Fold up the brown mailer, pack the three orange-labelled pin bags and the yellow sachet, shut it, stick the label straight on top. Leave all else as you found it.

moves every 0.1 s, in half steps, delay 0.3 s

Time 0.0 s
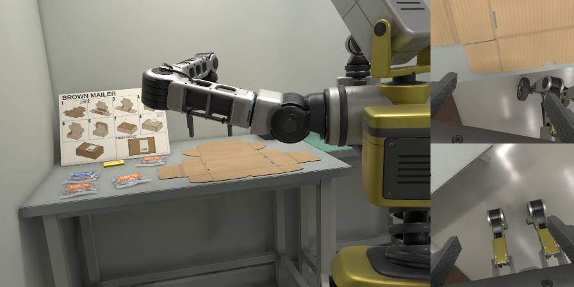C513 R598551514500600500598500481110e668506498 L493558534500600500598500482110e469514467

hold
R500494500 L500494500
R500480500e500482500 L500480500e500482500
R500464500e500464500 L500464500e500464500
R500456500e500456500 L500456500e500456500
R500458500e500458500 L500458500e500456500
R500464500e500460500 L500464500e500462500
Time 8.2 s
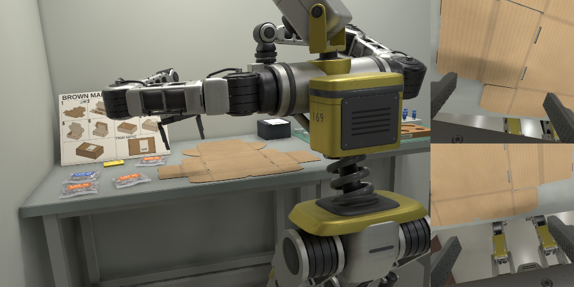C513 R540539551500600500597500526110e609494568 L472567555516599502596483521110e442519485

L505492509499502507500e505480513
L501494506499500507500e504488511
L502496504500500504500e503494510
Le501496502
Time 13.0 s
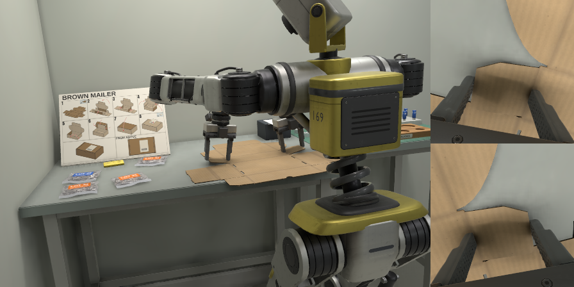C513 R568589600518598505594481528069e625520573 L496589578482598494594519529069e465518525

R472474490499498503500 L530474509
R479484491 L522486506
hold
hold
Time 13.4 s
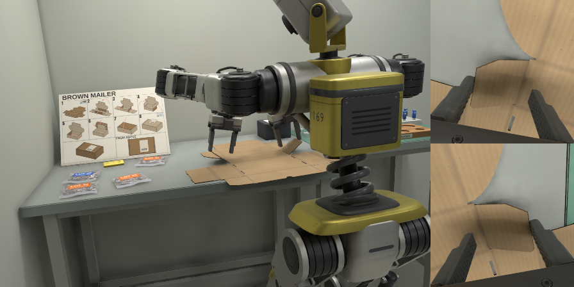C513 R564582599521598506594478528069e620517573 L500582580479597494593522528069e468515528

hold
R507498501492500527500 L494498497508500473500
R521494505485500552500 L481494495515500448500
R529500507481500561500 L473502492519500439500
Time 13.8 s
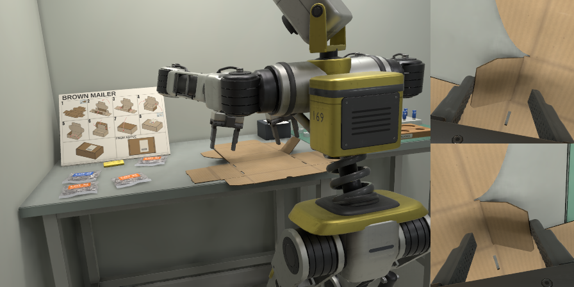C513 R564581599521598506594478528069e620516573 L501581580479598494593522528069e468514528

R529510507483500560500e613540472 L470510491519500439500
R523520508482500558500e594544468 L476520493517500440500
R514524504483500555500e569548468 L486524496515500444500e464544440
R496516500480498543500 L504516503507502455500
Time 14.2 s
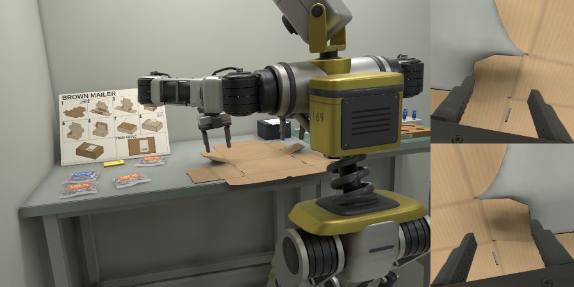C513 R569581600480598494594521528068e644523570 L496581578520598506594479528068e452521511

R479502495481494527500 L520500507499506466500
R476498493475488505500 L524498507481514483500
R478494494469482485500 L522494506466520496500
R481498495471480477500 L520496507463520504500
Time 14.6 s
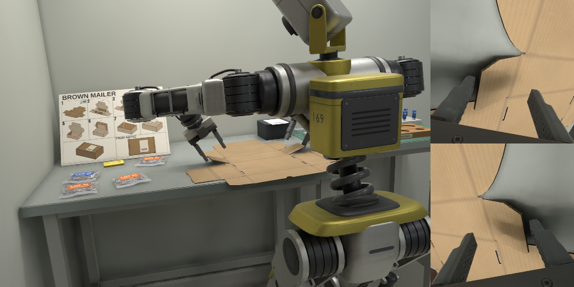C513 R568585600450584480581553524068e652532566 L496584578553584511581446524068e449528504

R483508494477482474500 L516508505465518508500
R485512494478484473500 L515512503466516509500
R486510496479486475460 L514512504469514510460
R492504498487492484460 L508506502482508508460
